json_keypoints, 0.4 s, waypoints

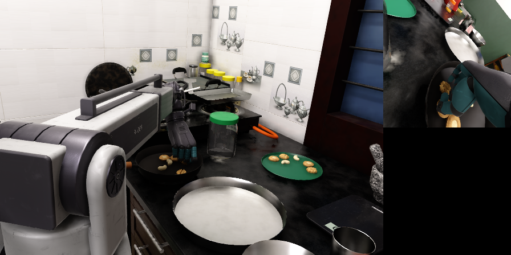R 468 372 858, 0 8 -100, 0 -100 -8, 14, tips 17 24 104, 17 71 105, 7 35 86, -9 31 78, -18 32 70. Base. Camera 18 -405 1319, 48 80 -35, 86 -50 5
{"arm": {"points": [468.2, 361.7, 977.4, 467.8, 388.6, 859.2, 467.9, 354.6, 856.4], "thumb": [16.8, 24.0, 104.3], "index": [17.4, 71.0, 105.4], "middle": [6.5, 35.4, 86.2], "ring": [-8.9, 31.3, 77.8], "little": [-18.4, 32.1, 69.7]}, "base": [0.0, 0.0, 0.000]}

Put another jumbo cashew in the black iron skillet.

{"arm": {"points": [471.5, 360.4, 987.9, 470.8, 385.9, 869.6, 471.2, 354.6, 867.1], "thumb": [17.8, 27.0, 104.3], "index": [17.4, 69.0, 105.4], "middle": [6.5, 36.5, 86.5], "ring": [-8.9, 31.2, 78.2], "little": [-18.3, 32.0, 70.7]}, "base": [0.0, -0.1, 0.000]}
